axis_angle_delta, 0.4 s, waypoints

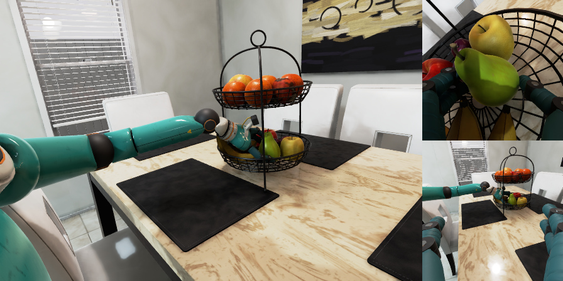R 465 -193 1059, 28 96 -7, 96 -29 0, 126, tips 0 -75 146, 12 74 147, -12 74 147. L 767 332 851, 81 -23 -53, -51 -72 -47, 60, tips 0 42 145, 12 -35 146, -12 -33 146. Camera 188 -160 1120, 56 77 -29, 79 -61 -8

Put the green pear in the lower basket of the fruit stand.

right position: 0.0 0.0 0.0
left position: 0.0 0.1 0.0; rotation: 0.23 0.87 0.45 0.2; gripper: 6.8; thumb: 0.0 0.5 0.0; index: 0.0 -0.5 0.0; middle: 0.0 -0.5 0.0
